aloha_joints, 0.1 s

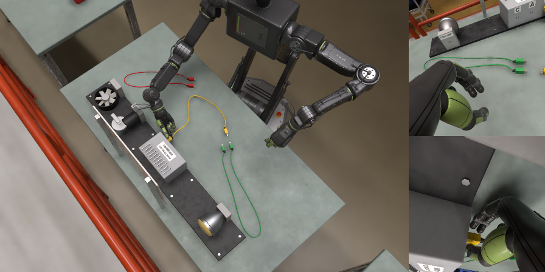R joints 43 12 -17 56 65 -70 129, 657 -91 54, 54 84 -7, -19 4 -98, 26, tips 14 26 124, 23 67 126, 6 67 125, -10 41 62, -22 40 55. L joints 8 90 -15 117 89 -43 26, 422 332 158, -5 -32 -95, -99 12 1, 25, tips 15 -27 124, 23 -67 125, 6 -66 125, -10 -40 66, -21 -39 60. Torso joints 441. Base. Camera 1143 547 1787, -31 -26 -91, -58 81 -3
[0.135, 1.570, -0.269, 2.049, 1.553, -0.746, 0.447, 0.26, 0.015, -0.027, 0.124, 0.023, -0.067, 0.125, 0.006, -0.066, 0.125, -0.010, -0.040, 0.066, -0.021, -0.039, 0.060, 0.750, 0.216, -0.305, 0.972, 1.129, -1.229, 2.253, 0.27, 0.014, 0.026, 0.124, 0.023, 0.067, 0.126, 0.006, 0.067, 0.125, -0.010, 0.041, 0.062, -0.022, 0.040, 0.055, 0.441, 0.000, 0.000, 0.000]

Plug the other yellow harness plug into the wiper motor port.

[0.135, 1.571, -0.269, 2.051, 1.553, -0.745, 0.449, 0.26, 0.015, -0.026, 0.124, 0.024, -0.066, 0.125, 0.006, -0.067, 0.125, -0.010, -0.040, 0.066, -0.021, -0.039, 0.060, 0.713, 0.259, -0.285, 1.046, 1.145, -1.263, 2.268, 0.24, 0.015, 0.028, 0.124, 0.024, 0.066, 0.125, 0.006, 0.066, 0.125, -0.010, 0.040, 0.064, -0.021, 0.039, 0.058, 0.441, 0.000, 0.000, 0.000]
